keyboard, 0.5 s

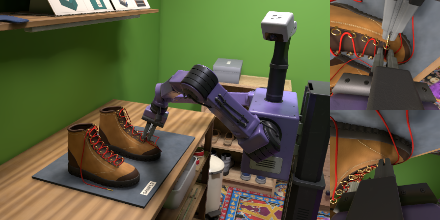R -50 577 1319, -32 60 -74, 93 33 -13, 3. L -55 570 1264, -33 94 6, 93 33 -13, 12. Base. Camera 671, 1 34 94, 100 -4 0

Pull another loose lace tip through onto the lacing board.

R> d8 f6 w26 i9 e4 l16 x3 L> d4 r36 s28 i11 q21 l8
